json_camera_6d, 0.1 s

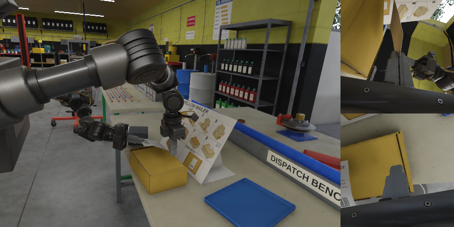R 12 145 844, 2 93 37, 44 33 -84, 0. L -127 120 959, 96 19 -20, 14 -96 -23, 0. Base. Camera 1327, 5 -96 -28
{"right": {"position": [0.012, 0.145, 0.844], "rotation": [0.899, -0.180, 0.399, 0.437, 0.325, -0.839], "gripper": 0.000}, "left": {"position": [-0.127, 0.120, 0.959], "rotation": [0.234, -0.197, 0.952, 0.142, -0.962, -0.234], "gripper": 0.000}, "base": [0.000, 0.000, 0.000]}

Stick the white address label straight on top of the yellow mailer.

{"right": {"position": [0.016, 0.136, 0.879], "rotation": [0.901, -0.180, 0.395, 0.434, 0.320, -0.842], "gripper": 0.000}, "left": {"position": [-0.109, 0.133, 0.921], "rotation": [0.196, -0.201, 0.960, 0.142, -0.963, -0.231], "gripper": 0.000}, "base": [0.000, 0.000, 0.000]}
